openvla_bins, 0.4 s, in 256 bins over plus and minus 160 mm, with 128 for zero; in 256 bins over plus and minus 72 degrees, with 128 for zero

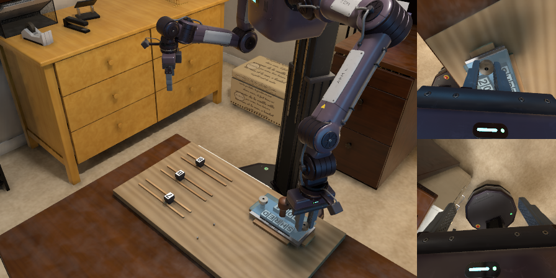R -146 -228 1582, -1 80 60, -1 -60 80, 110. L 252 224 1080, -1 80 60, -95 18 -25, 23. Base. Camera 1656, 1 -80 -60

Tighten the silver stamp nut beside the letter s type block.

128 128 128 128 128 128 255 128 128 128 127 173 162 35 128 128 128
